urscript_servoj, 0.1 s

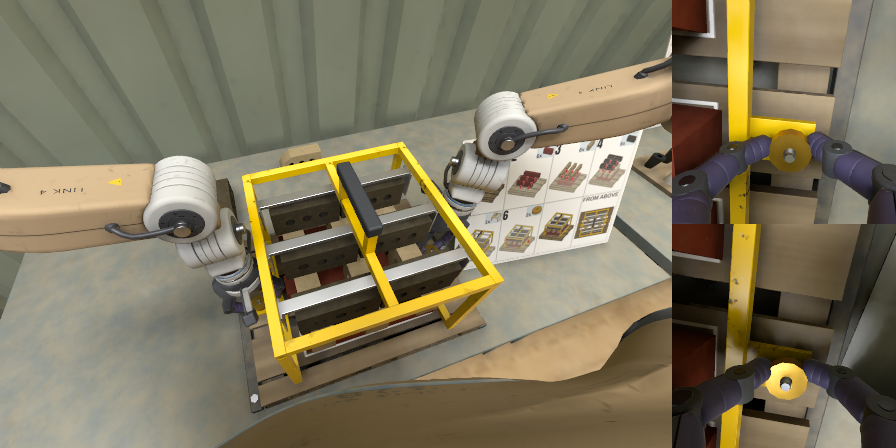R joints 97 49 -123 109 -58 -3 -129, 345 -325 70, 1 8 -100, 11 -99 -7, 19, tips 0 -16 144, 0 19 145. L joints 87 1 -108 92 -68 -4 97, 335 48 70, 0 -7 -100, -12 99 -7, 22, tips 0 24 146, 0 -15 145. Torso joints 600. Base. Camera 90 -24 611, 57 -19 -80, -31 -95 0
servoj([1.6911, 0.8627, -2.1481, 1.9088, -1.0131, -0.0546, -2.2580]) # right
rq_move(217) # right
set_thumb([0.000, -0.016, 0.144]) # right
set_index([0.000, 0.019, 0.145]) # right
servoj([1.5183, 0.0232, -1.8783, 1.6016, -1.1902, -0.0680, 1.6937]) # left
rq_move(211) # left
set_thumb([0.000, 0.024, 0.146]) # left
set_index([0.000, -0.015, 0.145]) # left
set_torso([0.600])
set_base([0.000, 0.000, 0.0000])

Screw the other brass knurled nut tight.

servoj([1.6466, 0.8903, -2.0806, 1.9118, -1.0557, -0.0606, -1.7238]) # right
rq_move(247) # right
set_thumb([0.000, 0.004, 0.135]) # right
set_index([0.000, -0.014, 0.129]) # right
servoj([1.5749, -0.0008, -1.9634, 1.6064, -1.1021, -0.0192, 1.1648]) # left
rq_move(241) # left
set_thumb([0.000, 0.005, 0.139]) # left
set_index([0.000, 0.004, 0.137]) # left
set_torso([0.601])
set_base([0.000, 0.000, -0.0006])
